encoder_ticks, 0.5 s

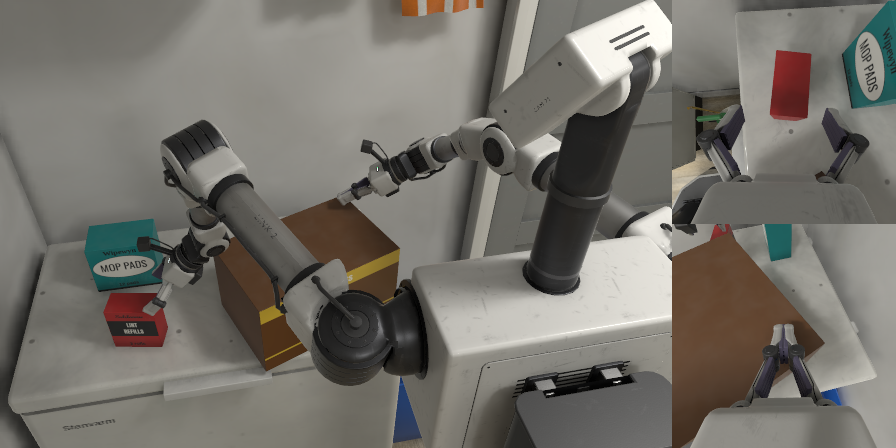R joints 100 -18 49 80 -50 64, 717 124 237, 16 82 -55, 98 -20 -2, 0. L joints 112 28 90 -103 -44 -31, 560 586 158, 10 67 -74, 99 -14 1, 96. Torso joints 845. Camera -411 368 1116, 75 -15 -64, -19 -98 0
3183,1838,2605,2962,1479,2780,0,3320,2364,3070,879,1550,1695,96,845

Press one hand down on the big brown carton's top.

3149,1831,2544,2934,1486,2813,0,3302,2362,3055,854,1575,1682,96,845
